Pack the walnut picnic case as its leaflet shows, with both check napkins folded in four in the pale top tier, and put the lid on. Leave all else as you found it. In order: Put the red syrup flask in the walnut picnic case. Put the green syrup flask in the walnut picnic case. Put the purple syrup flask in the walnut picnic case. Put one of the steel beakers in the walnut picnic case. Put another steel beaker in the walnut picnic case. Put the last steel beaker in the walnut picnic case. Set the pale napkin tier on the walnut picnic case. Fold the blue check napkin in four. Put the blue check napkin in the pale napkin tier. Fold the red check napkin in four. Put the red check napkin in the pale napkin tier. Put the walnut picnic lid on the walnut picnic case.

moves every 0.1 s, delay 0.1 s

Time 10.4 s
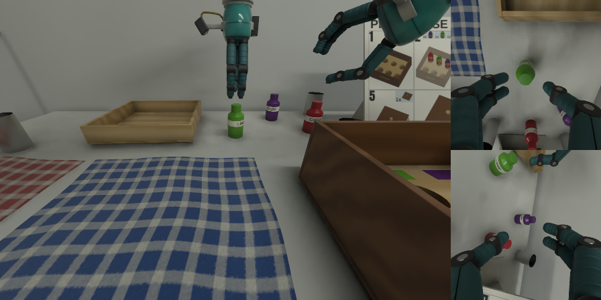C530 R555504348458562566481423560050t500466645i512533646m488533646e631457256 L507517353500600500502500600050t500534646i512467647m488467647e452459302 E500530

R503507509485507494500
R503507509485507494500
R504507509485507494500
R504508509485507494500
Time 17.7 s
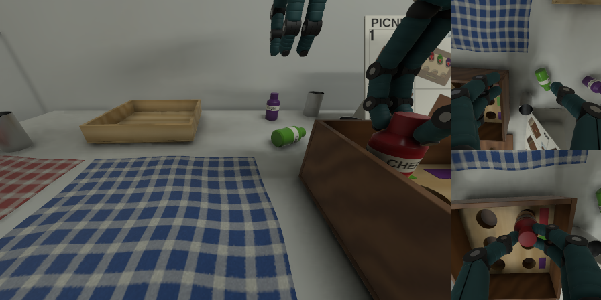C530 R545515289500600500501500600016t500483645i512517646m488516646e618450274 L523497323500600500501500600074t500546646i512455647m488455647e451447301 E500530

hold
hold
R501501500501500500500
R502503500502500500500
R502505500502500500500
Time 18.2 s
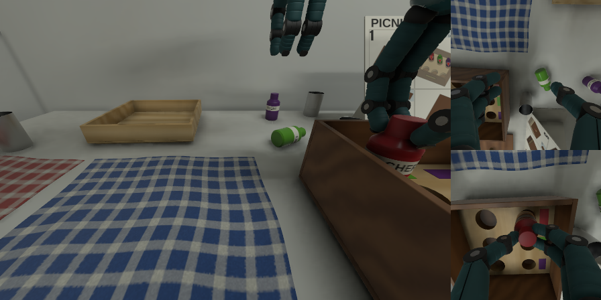C530 R545515289500600500501500600016t500483645i512517646m488516646e618450274 L523497323500600500501500600074t500546646i512455647m488455647e451447301 E500530

R501505500502500500500
R500505500
R500505500
R500506500
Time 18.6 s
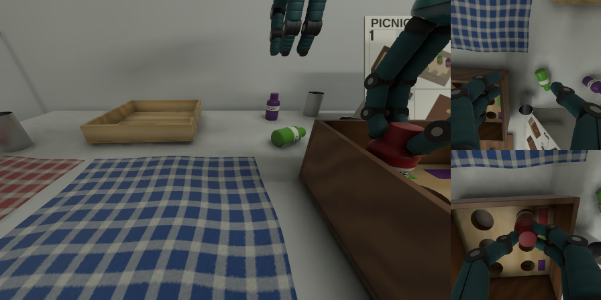C530 R545518289500600503501497600016t500483645i512517646m488516646e618451274 L523497323500600500501500600074t500546646i512455647m488455647e451447301 E500530

R500506500
R500505500
R500505500
R500505500
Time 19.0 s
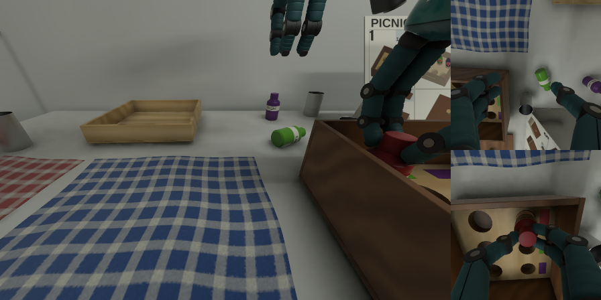C530 R545520289500600503501497600016t500483645i512517646m488516646e618453274 L523497323500600500501500600074t500546646i512455647m488455647e451447301 E500530

R500506500
R500506500
R500505500
R500505500
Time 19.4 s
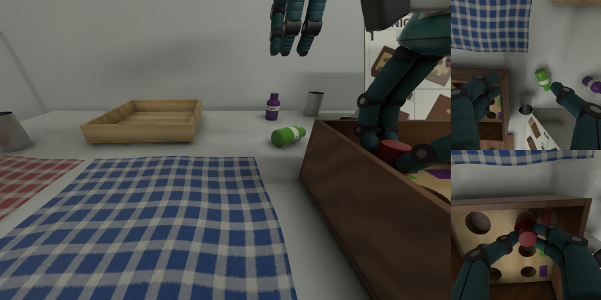C530 R545523289500600503501497600016t500483645i512517646m488516646e618454274 L523497323500600500501500600074t500546646i512455647m488455647e451447301 E500530

R500505500
R500505500
R500505500
R500505500
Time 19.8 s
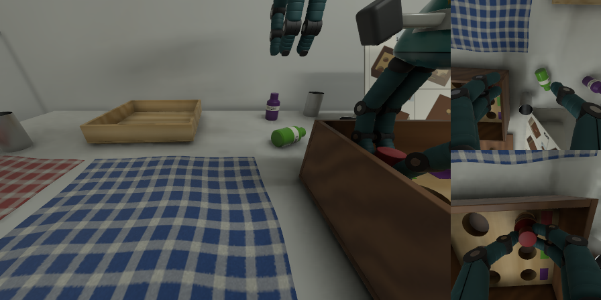C530 R545525289500600503501497600016t500483645i512517646m488516646e618456275 L523497323500600500501500600074t500546646i512455647m488455647e451447301 E500530

R500500500
hold
hold
hold
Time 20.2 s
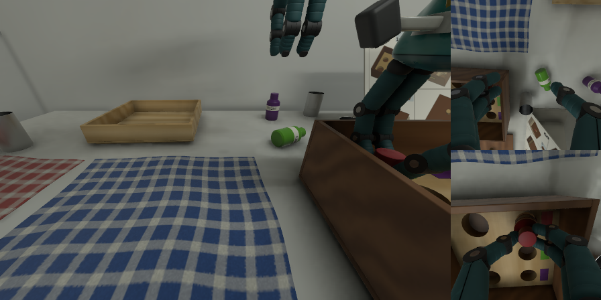C530 R545525289500600503501497600016t500483645i512517646m488515646e618456275 L523497323500600500501500600074t500546646i512455647m488455647e451447301 E500530

hold
R500500500
Rt500506498i500494498m500496499 L499500501500502500500
R500499500t500501500i500499500m500499500 L495502501500506500500
Rt500499500i500501500m500501500 L492503502500511500500
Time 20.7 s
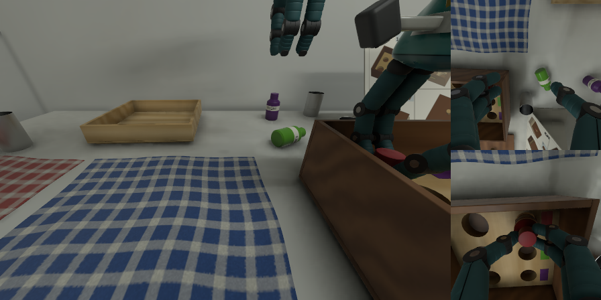C530 R545525289500600503501497600017t500483645i512517646m488516646e618456275 L522497323500600500504500600074t500546646i512455647m488455647e451447301 E500530

R500499500t500498500i500503500m500503500 L489504504500515500500
R500495500t500497500i500504500m500504500 L488505504500517500500
R500486500t500494500i500506500m500507500 L487505504500518500500
R500475501t500486500i500513500m500514500 L487505504500518500500
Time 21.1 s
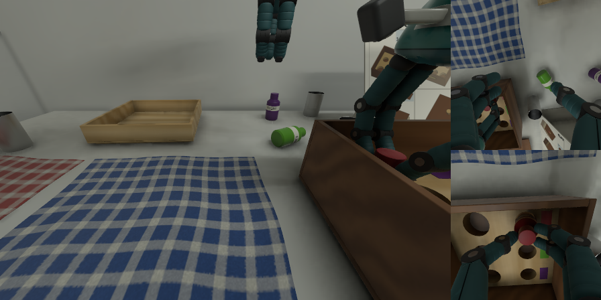C530 R545523289500600503501497600023t500480645i512521647m488519646e618455275 L517499324500600500526500597074t500546646i512455647m488455647e447448301 E500530

R502465503t500479500i500520500m500521500 L487505504500518500500
R504462508t500480500i500520500m500521500 L487505504500518500500
R508468517499500500500m500514500 L487504504500518500500
R510477522498500500500 L487505504500518500500
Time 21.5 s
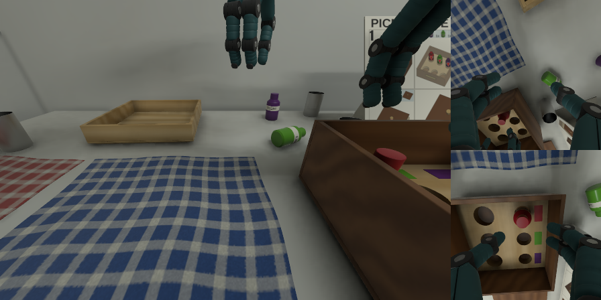C530 R547509291500600503501497600066t500458646i512541647m488541646e619449272 L512501326500600500551500586074t500546646i512455647m488455647e442450302 E500530

R509485520498500500500 L487505504500518500500
R506491513t500499500 L487505504500518500500
R503496506499500500500 L487504504500518500500
L487504504500518500500
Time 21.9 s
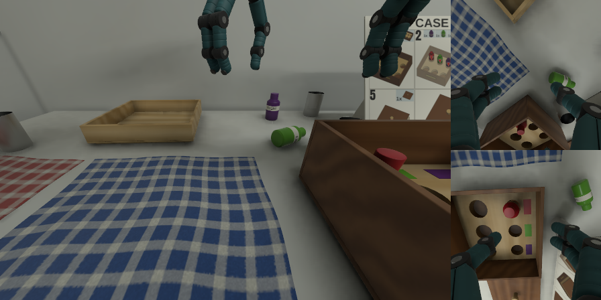C530 R550503298500600500501500600073t500455646i512545647m488544646e620447270 L506503328500600500573500569074t500546646i512455647m488455647e437452302 E500530

L488505504500518501500
L487505504500518501500
L487505504500518500500
L487505504500518500500
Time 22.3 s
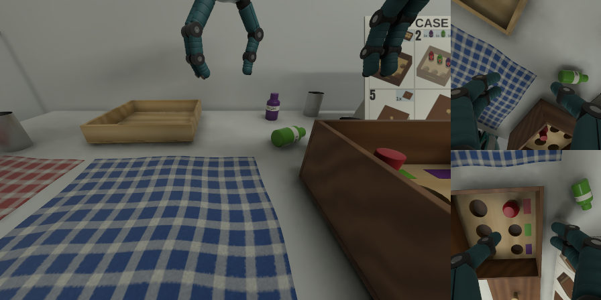C530 R550503298500600500501500600073t500454646i512545647m488545646e620447270 L501505330500600500589500546074t500546646i512455647m488455647e432454302 E500530

L487505504500518500500
L487505504500518500500
L487504504500518500500
L488504504500518500500
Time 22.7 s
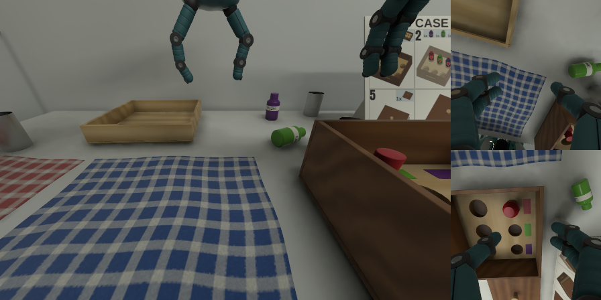C530 R550503298500600500501500600073t500454646i512545647m488545646e620447271 L495507332500600500598500521074t500546646i512455647m488455647e427455302 E500530

L488505504500518500500
L487505504500517500500
L487505504500518500500
L487505504500518500500
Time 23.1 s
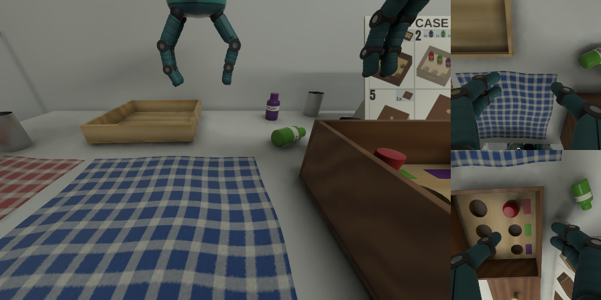C530 R550503298500600500501500600073t500454646i512545647m488545646e620447270 L490509333500600500600500494074t500546646i512455647m488455647e423457301 E500530

L487505504500518500500
L487505504500518500500
L487504504500518500500
L487504504500518500500
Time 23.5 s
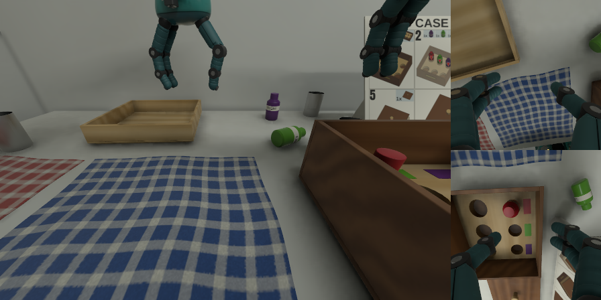C530 R550503298500600500501500600073t500454646i512545647m488545646e620447271 L484511335500600500594500467074t500546646i512455647m488455647e419459300 E500530

L487505504500518500500
L487505504500518500500
L487505504500518500500
L487504504500517501500
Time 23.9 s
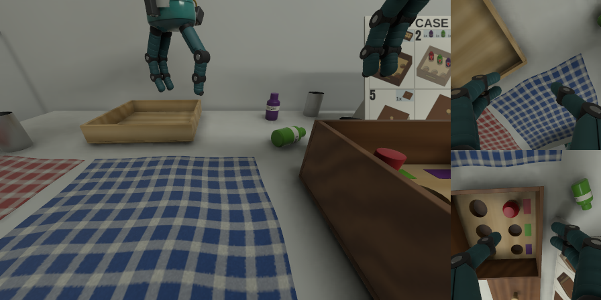C530 R550503298500600500501500600073t500454646i512545647m488545646e620447270 L478513337501600500582500442074t500546646i512455647m488455647e415460299 E500530

L488504504500516501500
L489504503500515500500
L492504502500512500500
L495502502500507500500
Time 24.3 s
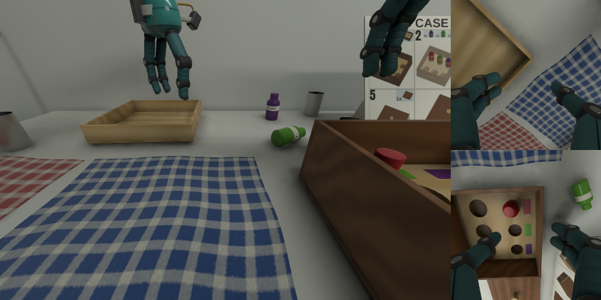C530 R550503298500600500501500600073t500454646i512545647m488545646e620447270 L473515339500600500566500425074t500546646i512455647m488455647e411461298 E500530

L498501501500503500500
hold
hold
B500499499
B500495497
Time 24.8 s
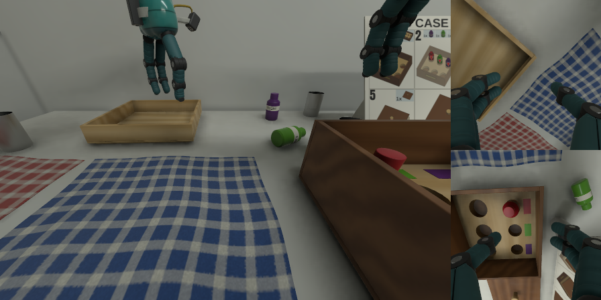C530 R550503298500600500501500600073t500454646i512545647m488545646e620447271 L472515339500600500563500422074t500546646i512455647m488455647e410461297 E500530

B501489493
B502483488
B502477483
B502472480
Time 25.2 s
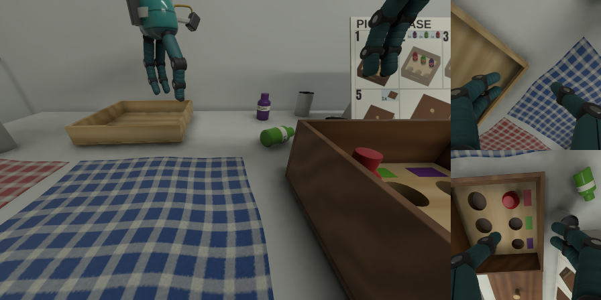C530 R550503298500600500501500600073t500454646i512545647m488545646e618447271 L473515339500600500563500422074t500546646i512455647m488455647e409461297 E500530

B502469478
B502467476
B502465475
B503465475
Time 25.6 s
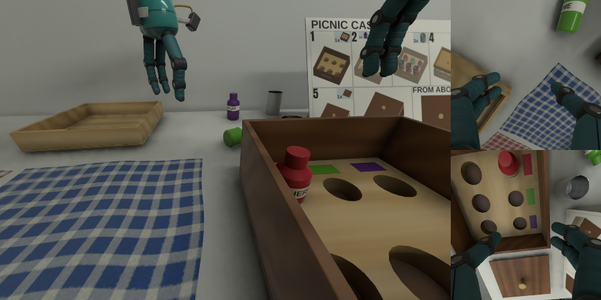C530 R550503298500600500501500600073t500454646i512545647m488545646e617447272 L473515339500600500563500422074t500546646i512455647m488455647e408461296 E500530

B503466476
B502469477
B501473480
B501477483
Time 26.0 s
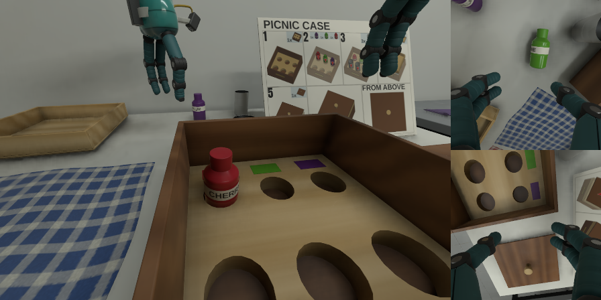C530 R550503298499600500501500600073t500454646i512545647m488545646e617447271 L473515339500600500563500422074t500546646i512455647m488455647e408461296 E500530

B502482487
R499500500 B501488492
B501495496
hold
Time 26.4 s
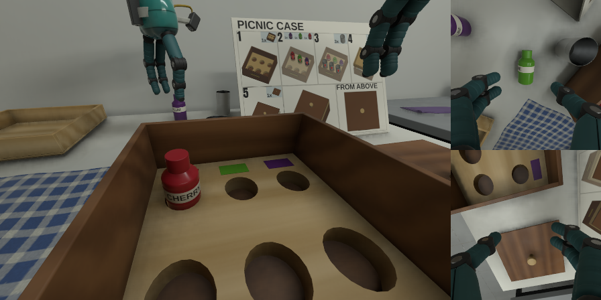C530 R550503298499600500501500600073t500454646i512545647m488545646e619447270 L472515339500600500563500422074t500546646i512455647m488455647e410461297 E500530

hold
hold
hold
L501507500496500504500t500498500i500502500m500502500
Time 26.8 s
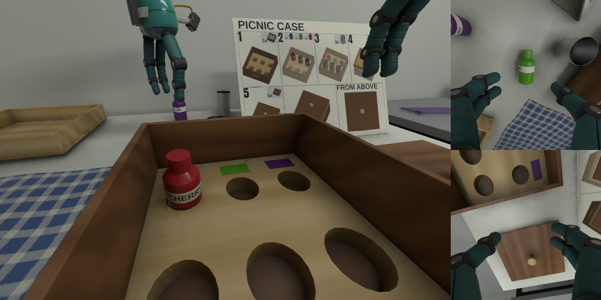C530 R550503298500600500501500600073t500454646i512545647m488545646e620447270 L473515339500600500563500422074t500546646i512455647m488455647e411461297 E500530

L501514500493500509500t500495500i500505500m500505500
L502520501490500512500
L503521502489500514500i500502500m500502500
L503523501489500514500i500502500m500501500
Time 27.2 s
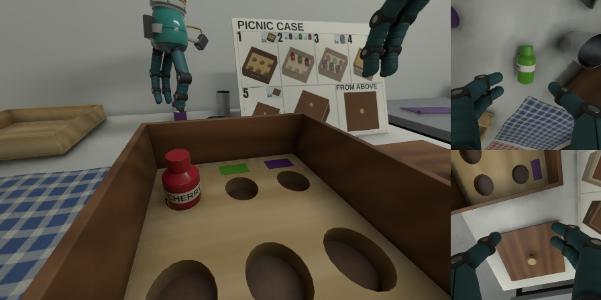C530 R550503298500600500501500600073t500454646i512545647m488545646e620447271 L473522339486598488563499422065t500542646i512459647m488459647e419463300 E500530

L503524500489500514500i500501500e542508506
L501527500491500511500e537508504
L501529501495500507500e527512501
L500528500498500504500
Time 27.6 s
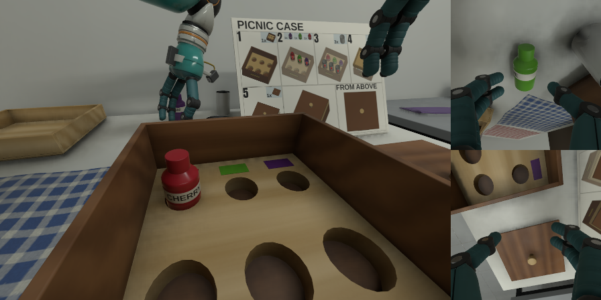C530 R550503298500600500501500600073t500454646i512545647m488545646e620447271 L473533339469592474563499422064t500541646i512460647m488459647e436467303 E500530

L500523500
L500514500
hold
hold
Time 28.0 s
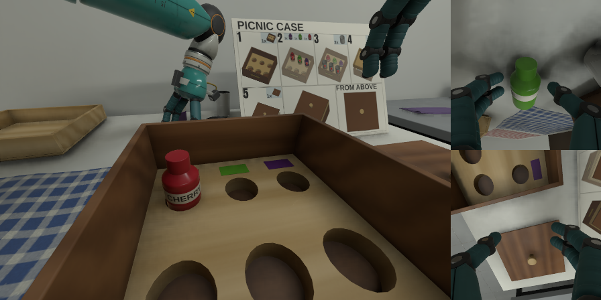C530 R550503298500600500501500600073t500454646i512545647m488545646e620447270 L473541339467591473563500422064t500541646i512460647m488459647e441472303 E500530

hold
Lt500496500i500504500m500504500
Lt500495500i500505500m500505500
Lt500495500i500505500m500505500
Lt500495500i500505500m500505500
Lt500495500i500505500m500505500
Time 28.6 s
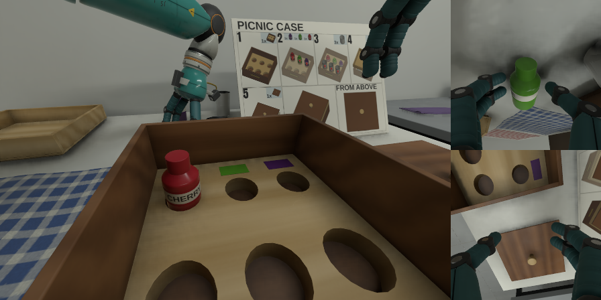C530 R550503298500600500501500600073t500454646i512545647m488545646e620447270 L473541339467591474563500422056t500537646i512464647m488464647e441472303 E500530

Lt500495500i500505500m500505500
Lt500495500i500505500m500506500
Lt500495500i500506500m500506500
Lt500495500i500506500m500506500
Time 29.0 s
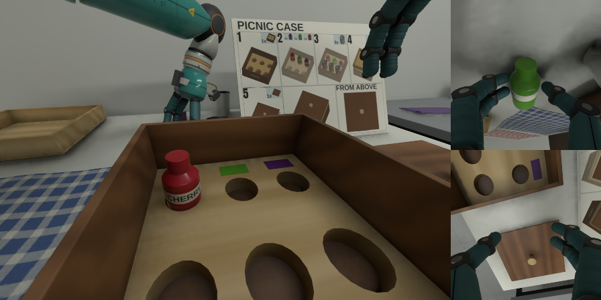C530 R550503298500600500501500600073t500454646i512545647m488545646e620447270 L473541339467591474563500422044t500531646i512469647m488469647e441472303 E500530

Lt500494500i500506500m500506500
Lt500498499i500501499m500502499
Lt500493498i500505498m500505498
Lt500487496i500510497m500510497
Lt500484495i500512497m500512497
hold
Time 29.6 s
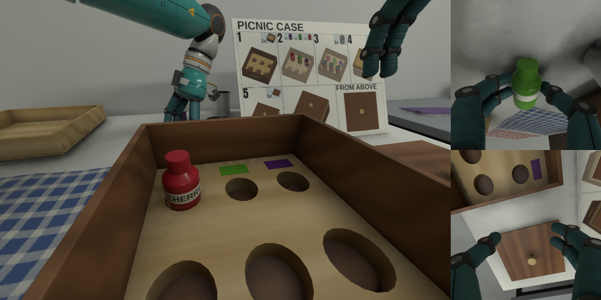C530 R550503298500600500501500600073t500454646i512545647m488545646e620447270 L473541339467591474563500422036t500527646i512474646m488474647e441472303 E500530

Lt500484495i500512497m500512497
hold
hold
L499486501
L498473503500500499500
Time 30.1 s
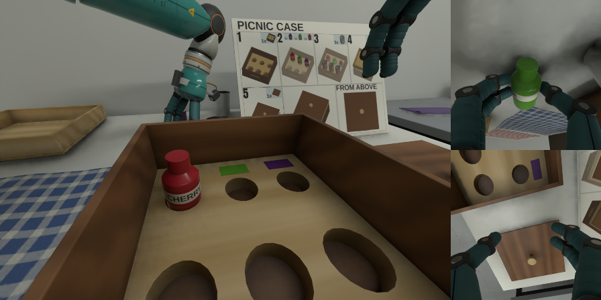C530 R550503298500600500501500600073t500454646i512545647m488545646e620447270 L473541339467591473563500422035t500527645i512474646m488474647e441472303 E500530

L497472505503500496500
L497481506505501492500
L497489505507501488500
L497494503509502486500
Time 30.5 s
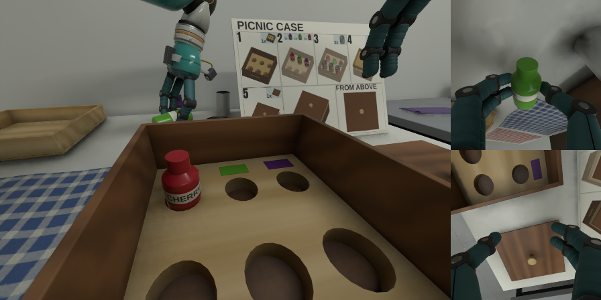C530 R550503298500600500501500600073t500454646i512545647m488545646e620447270 L472530341475594479562499422035t500527645i512474646m488474647e435466303 E500530

L497497502510502485500
L497497502510502485500
L497498501509502485500
L497498502509502485500
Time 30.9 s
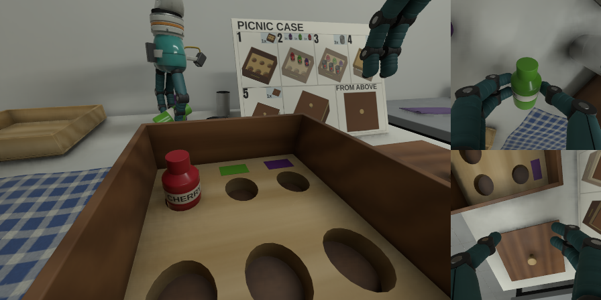C530 R550503298500600500501500600073t500454646i512545647m488545646e620447270 L472529343496600493559497420035t500527645i512474646m488474647e418465300 E500530

L497498502510502485500
L497499502510502484500
L497499502510502484500
L497499503510502485500
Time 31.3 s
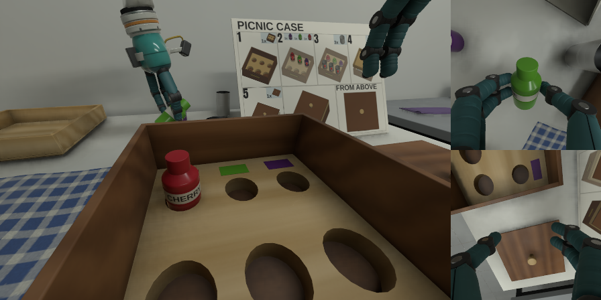C530 R550503298500600500501500600073t500454646i512545647m488545646e620447270 L471529344519598508556495417035t500527645i512474646m488474647e403467294 E500530

L498499503510502485500
L497500503510502485500
L497501503510502485500
L497501504510502485500
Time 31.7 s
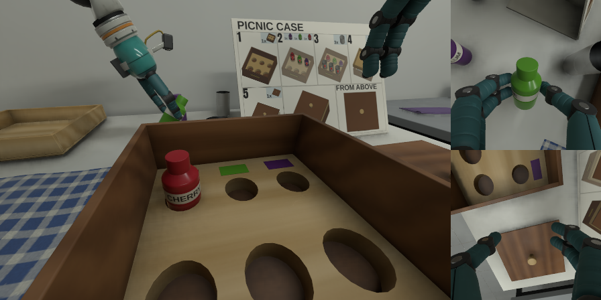C530 R550503298500600500501500600073t500454646i512545647m488545646e620447270 L471528345541589521552496415035t500527645i512474646m488474647e391471286 E500530

L497501503510502484500
L497501503510503484500
L497502503510502485500
L498502502510502485500
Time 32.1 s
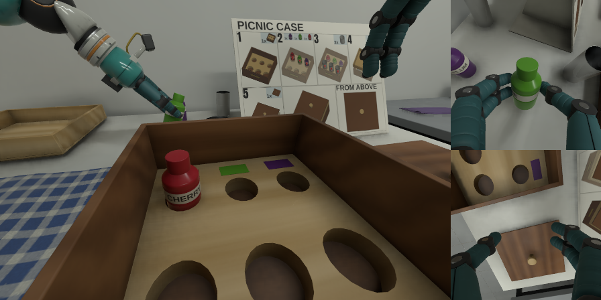C530 R550503298500600500501500600073t500454646i512545647m488545646e620447270 L470528347561573531548497413035t500527645i512474646m488474647e382477277 E500530

L498502502510502485500
L498503503510502485500
L498505503509502486500
L498508504508502487500
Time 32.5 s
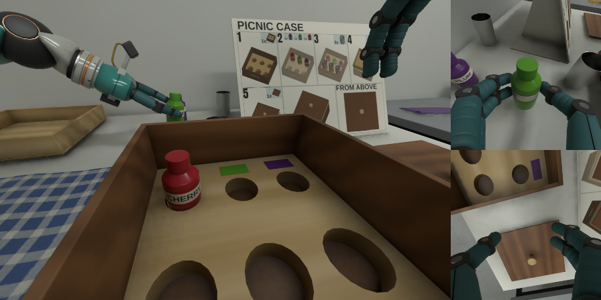C530 R550503298500600500501500600073t500454646i512545647m488545646e620447270 L470529348576552538545499411035t500527645i512474646m488474647e378486270 E500530

L498513504506501492500
L498517503
L499511502
hold
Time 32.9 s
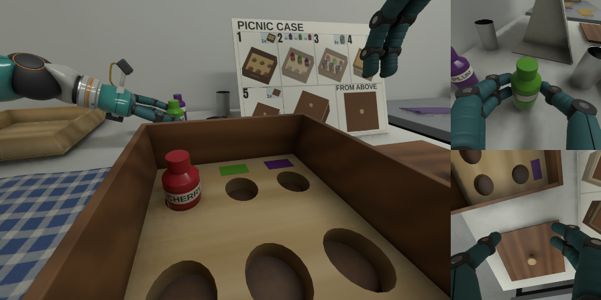C530 R550503298500600500501500600073t500454646i512545647m488545646e620447270 L469534350581542540544500410035t500527645i512474646m488474647e379499265 E500530

hold
hold
L500501499
L500503499
L501505500
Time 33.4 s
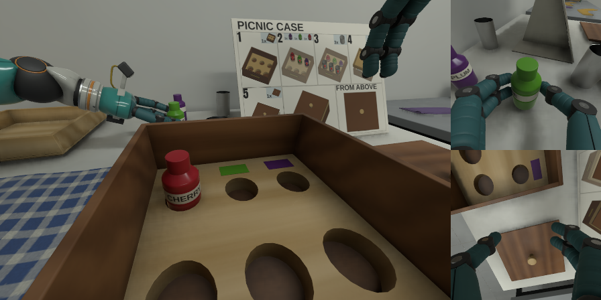C530 R550503298500600500501500600073t500454646i512545647m488545646e620447270 L469535350581542540544500410035t500527645i512474646m488474647e380499265 E500530

L501506500e501501502
L500506499
L500500500
hold
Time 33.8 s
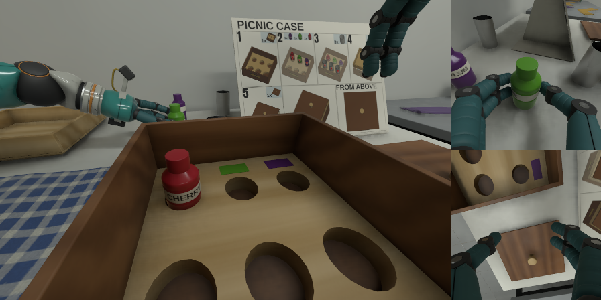C530 R550503298500600500501500600073t500454646i512545647m488545646e620447271 L469536350581542540544500410035t500526645i512474646m488474647e380500265 E500530

L499500500
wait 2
L500500500
Lt500485495
Lt500493498i500506499m500506499
L500499500t500501500i500499500m500499500
Lt500502500i500498500m500498500
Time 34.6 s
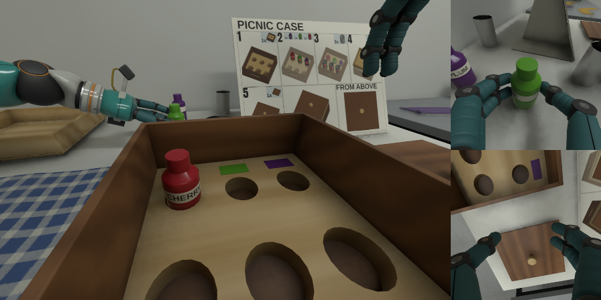C530 R550503298500600500501500600073t500454646i512545647m488545646e620447271 L469536350581542540544500410037t500528645i512473647m488473647e380499265 E500530

L500498500t500502500i500497500m500497500
Lt500503500i500497500m500496500
L500498500t500508500i500492500m500492500
L494494497t500510500i500491500m500490500
L485486493t500508500
